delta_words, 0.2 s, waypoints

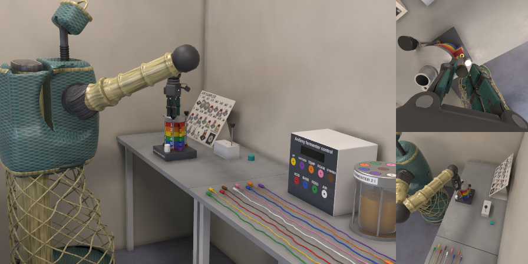R -117 528 2645, 0 100 0, -35 0 -94, 30. Base. Camera 780, 0 23 97, 100 -2 0

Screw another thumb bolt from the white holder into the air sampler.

R left 1 ccw 27 B500500500
